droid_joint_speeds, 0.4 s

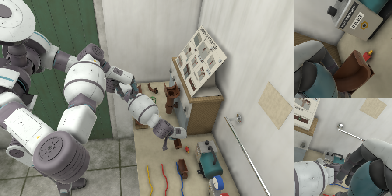R joints 117 52 -82 137 66 -102 99, 541 -142 495, 10 2 -99, 95 -31 9, 24, tips 21 36 153, 34 80 154, 9 80 154. L joints 78 -4 -83 54 18 -86 56, 831 -122 87, -1 47 -89, -100 -4 -1, 6, tips 21 -40 153, 23 -78 155, 9 -55 80. Torso joints 537. Base. Camera 524 -922 1161, 11 74 -66, 99 -13 2

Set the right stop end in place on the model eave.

[0.00, 0.00, 0.00, 0.00, 0.00, 0.00, 0.00, 0.80, 0.000, 0.000, 0.000, 0.000, 0.000, 0.000, 0.000, 0.000, 0.000, 0.12, 0.40, -0.04, 0.62, 0.15, 0.26, -0.43, 1.00, 0.004, 0.002, 0.000, 0.000, 0.000, 0.000, 0.000, -0.002, -0.002, 0.000, 0.000, 0.000, 0.000]
